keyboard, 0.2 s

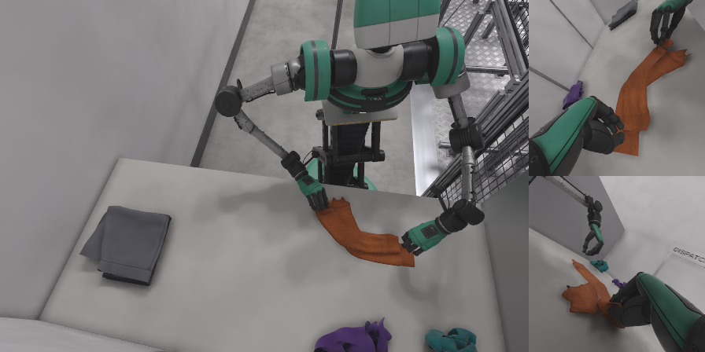R 148 1070 464, 36 73 -58, 37 -68 -63, 0, tips 16 41 125, 23 54 127, 2 48 125, -13 47 122, -27 48 110. L 421 1031 307, 0 100 1, 93 -1 36, 3, tips 15 -38 124, 21 -56 125, 4 -56 125, -13 -57 122, -28 -59 109. Base. Camera 1950, -7 87 49, 100 8 0

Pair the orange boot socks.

R> d9 r9 s5 i3 e2 j2
